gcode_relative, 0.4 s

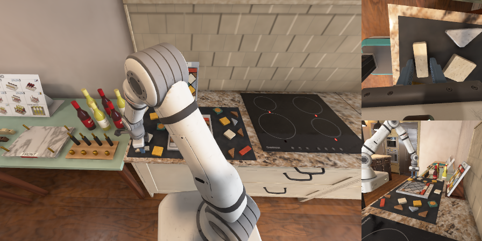R 416 314 931, 0 0 -100, 100 8 0, 32. Base. Camera 2 144 1603, 66 -5 -75, -8 -100 0

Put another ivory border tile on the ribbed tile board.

G91 G1 X0.1 Y0.1 Z0.4 A0.0 B0.0 C0.0 S0.0
